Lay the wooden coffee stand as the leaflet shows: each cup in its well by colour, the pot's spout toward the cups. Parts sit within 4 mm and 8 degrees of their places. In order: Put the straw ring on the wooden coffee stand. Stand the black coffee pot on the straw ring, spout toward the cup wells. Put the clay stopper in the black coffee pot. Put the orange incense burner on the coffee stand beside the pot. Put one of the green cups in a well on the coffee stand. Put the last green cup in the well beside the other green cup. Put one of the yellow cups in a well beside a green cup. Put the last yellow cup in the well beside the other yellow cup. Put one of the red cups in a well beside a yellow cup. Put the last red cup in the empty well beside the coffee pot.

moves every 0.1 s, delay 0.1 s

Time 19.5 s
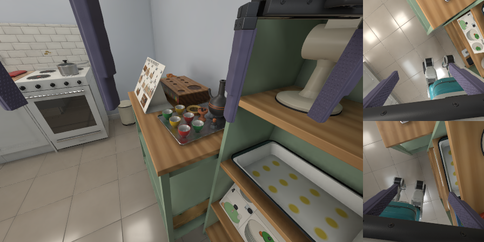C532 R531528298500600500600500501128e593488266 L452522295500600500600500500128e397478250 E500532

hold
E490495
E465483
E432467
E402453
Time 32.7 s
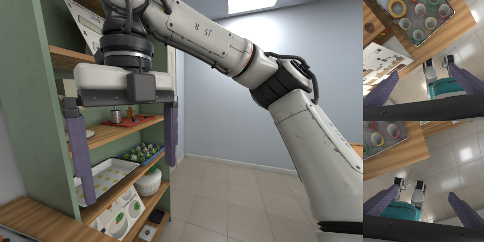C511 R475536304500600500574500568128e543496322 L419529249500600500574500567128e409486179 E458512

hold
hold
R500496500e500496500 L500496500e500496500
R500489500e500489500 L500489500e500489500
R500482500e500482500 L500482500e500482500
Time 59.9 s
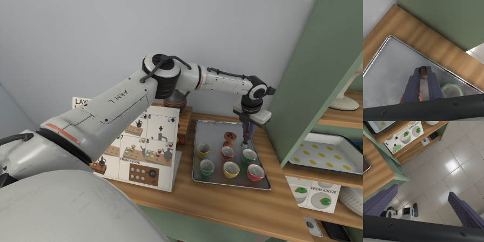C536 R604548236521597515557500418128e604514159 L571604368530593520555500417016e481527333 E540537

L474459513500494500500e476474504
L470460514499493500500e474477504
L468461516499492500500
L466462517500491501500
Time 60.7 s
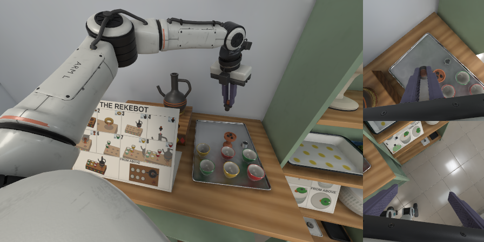C536 R604548236521597515557500418128e604514159 L543570382525593527574500433016e459509335 E540537

L463465519500490501500e482487496
L463466518500490500500e482489496
L463466518500490500500e484490495
L462467518500490501500e487491495
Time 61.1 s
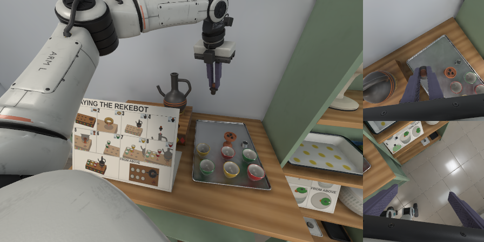C536 R604548236521597515557500418128e604513159 L527554390520593530583500445016e449502333 E540537

L461469518500490501500e488492496
L460471519500491500500e487493496
L457475521500492500500e487495497
L456480522500493501500e488498498
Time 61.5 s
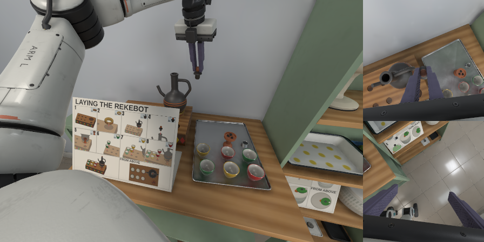C536 R604548236521597515557500418128e604514159 L509540398516593532590499457016e443499331 E540537

L457484521500495501500e489499498
L460488520500496500500
L468491516
L477495511501499501500
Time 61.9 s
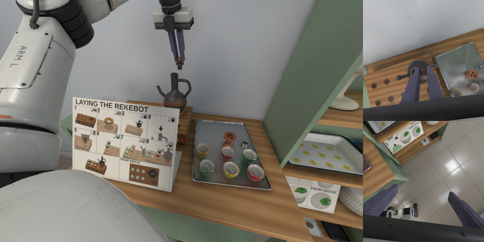C536 R604548236521597515557500418128e604514159 L490534407514593533593499464016e438499331 E540537

L488498506
hold
hold
hold
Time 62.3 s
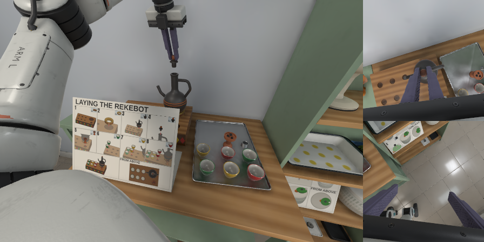C536 R604548236521597515557500418128e604514159 L486533409513593534593500464016e437499331 E540537

L501507500
L501514500
L500518500
L500518500
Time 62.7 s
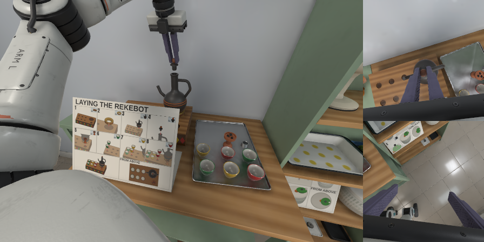C536 R604548236521597515557500418128e604514159 L486537409512593534593501464016e435501331 E540537

L500516500
L500514500
L500511500
L500507500500500500516
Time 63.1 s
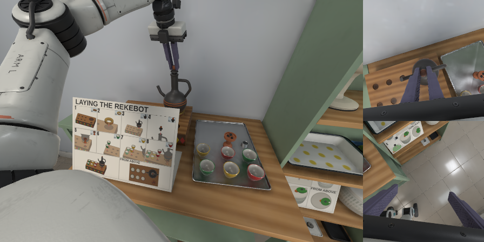C536 R604548236521597515557500418128e604514159 L486544410512593534593500464016e431504332 E540537

L500503500
hold
hold
hold
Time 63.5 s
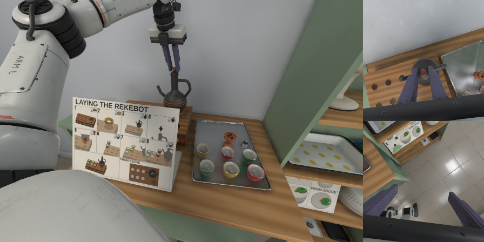C536 R604548236521597515557500418128e604514159 L486545410512593534593500464032e430504333 E540537

hold
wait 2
L500493500
L500486499
L503482497
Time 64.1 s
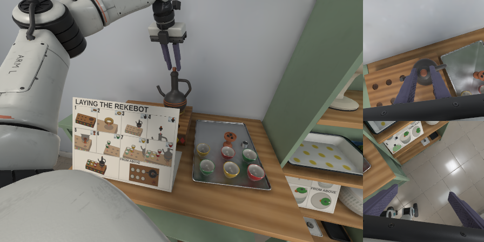C536 R604548236521597515557500418128e604514159 L486543410513593534594500465032e431504332 E540537

L508483493
L517490485
L526498478500500500510
L533507473499500500500
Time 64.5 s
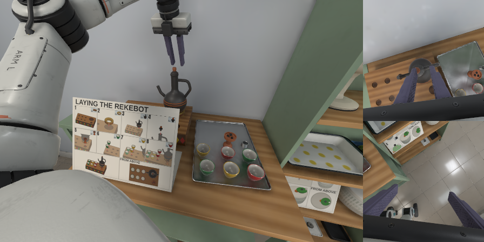C536 R604548236521597515557500418128e604514159 L492538405512593534593500464032e434501332 E540537

L536515471498500500520
L537524474498499500500
L535530477498499500510e514501502
L534533479498499500500
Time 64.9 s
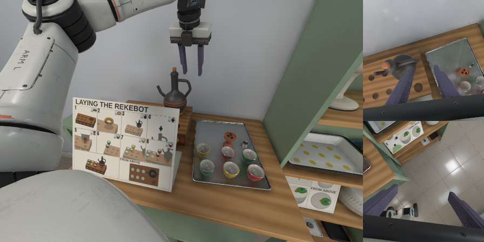C536 R604548236521597515557500418128e604514159 L507546393512594532594500466061e437501332 E540537

L533534480497499500509
L532536481497499501500
L532536482498499501500
L532536482498499500500e524507503
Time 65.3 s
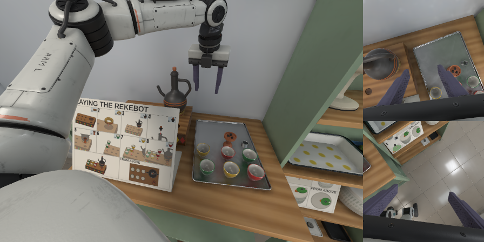C536 R604548236521597515557500418128e604513159 L522561384510595529595501467071e446503334 E540537

L532536481497499500500e526507501
L532536481497499500500
L531537482498499500500
L530538484498499500500
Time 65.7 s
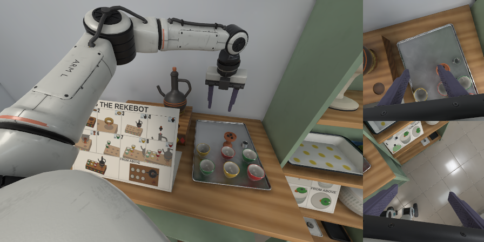C536 R604548236521597515557500418128e604514159 L537578376508596526595500469071e458507334 E540537

L529538485498499500500
L525539486e526516498
L521538488499500500500e522516497
L513531493e515515499
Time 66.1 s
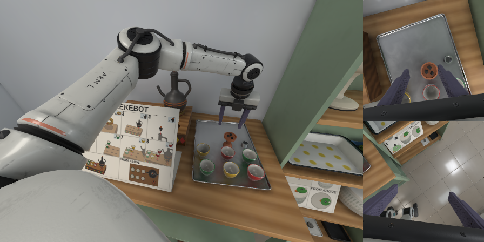C536 R604548236521597515557500418128e604514159 L548595369507597523596500471071e471515334 E540537

L506523497e507510500
L502512499e501506501
Le499503501
hold
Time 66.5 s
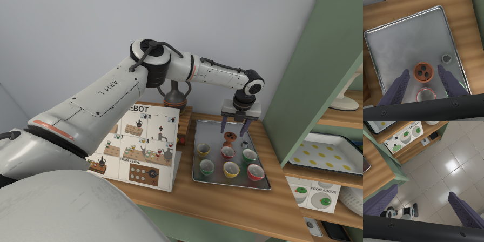C536 R604548236521597515557500418128e604514159 L551604368507597523596500471071e476520334 E540537

hold
hold
L499508501
L499517501
L499519500
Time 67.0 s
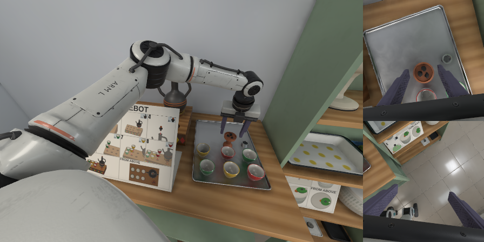C536 R604548236521597515557500418128e604514159 L551606368507597523596500470071e476521334 E540537

L500515500
L500508500
hold
hold
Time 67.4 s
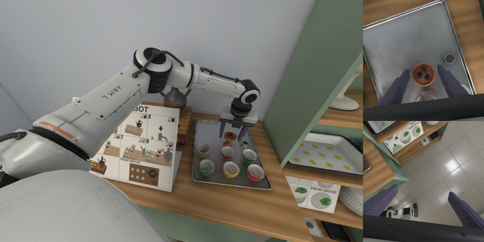C536 R604548236521597515557500418128e604514159 L551611368507597523596500471071e476524335 E540537

L500500500500500500460
L500500500500500500460
L500500500500500500460
L500500500500500500460
L500500500500500500490
